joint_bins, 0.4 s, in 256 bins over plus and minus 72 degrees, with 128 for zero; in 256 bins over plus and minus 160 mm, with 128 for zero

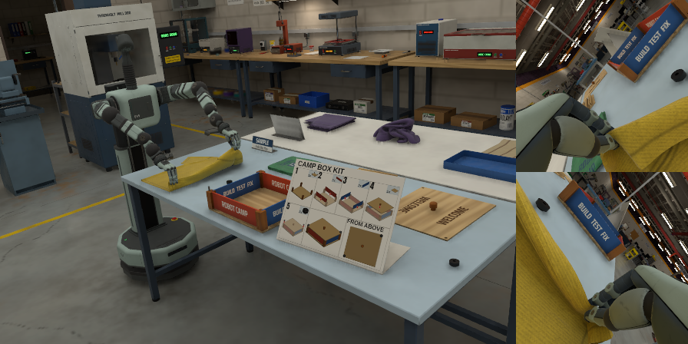R joints 97 17 40 60 16 18 -35, 735 -186 843, 32 0 -95, 95 -1 32, 0, tips 12 31 106, 19 42 105, 2 42 106, -11 38 102. L joints 103 13 41 55 19 13 -35, 769 167 919, 38 0 -93, -93 0 -38, 0, tips 12 -32 106, 17 -43 106, 4 -43 106, -10 -38 103. Torso joints 706. Base. Camera 2633 -1188 1613, -73 59 -34, 65 75 -10

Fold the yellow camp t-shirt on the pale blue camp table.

128 127 129 126 132 123 129 0 128 128 128 128 128 128 128 128 128 128 128 128 135 134 129 146 135 133 131 0 128 128 128 128 128 128 128 128 128 128 128 128 128 128 128 128
